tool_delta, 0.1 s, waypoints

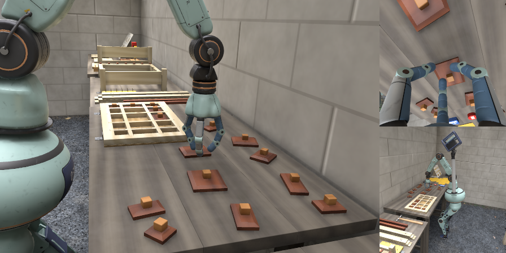R 45 317 780, 1 100 -1, 75 -2 -66, 34, tips 0 -25 147, 21 13 146, -22 13 146. Base. Camera 388, 1 32 95, 100 -4 0

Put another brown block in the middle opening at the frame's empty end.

R479540501500500482499t500500500i500500500m500500500 B500500500
